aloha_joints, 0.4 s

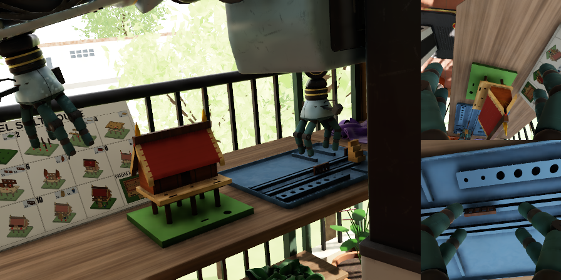R joints 56 89 -94 121 68 -57 -35, 308 -370 95, 0 2 -100, 30 96 2, 65, tips 19 -41 131, 19 41 131, -19 41 131, -19 -41 131. L joints 47 71 -47 115 88 -88 -137, 423 276 258, 2 -21 -98, 100 7 0, 112, tips 19 66 131, 19 -66 131, -19 -66 131, -19 66 131. Torso joints 798. Base. Camera -298 556 398, 73 -65 -23, -68 -73 -11
[0.817, 1.241, -0.823, 2.005, 1.532, -1.535, -2.396, 1.00, 0.019, 0.066, 0.131, 0.019, -0.066, 0.131, -0.019, -0.066, 0.131, -0.019, 0.066, 0.131, 0.971, 1.562, -1.645, 2.117, 1.190, -1.003, -0.609, 0.58, 0.019, -0.041, 0.131, 0.019, 0.041, 0.131, -0.019, 0.041, 0.131, -0.019, -0.041, 0.131, 0.798, 0.000, 0.000, 0.000]

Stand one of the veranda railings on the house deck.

[0.817, 1.241, -0.824, 2.006, 1.531, -1.534, -2.396, 0.99, 0.019, 0.066, 0.131, 0.019, -0.066, 0.131, -0.019, -0.066, 0.131, -0.019, 0.066, 0.131, 0.916, 1.549, -1.684, 2.042, 1.153, -0.914, -0.741, 0.58, 0.019, -0.041, 0.131, 0.019, 0.041, 0.131, -0.019, 0.041, 0.131, -0.019, -0.041, 0.131, 0.798, 0.000, 0.000, 0.000]
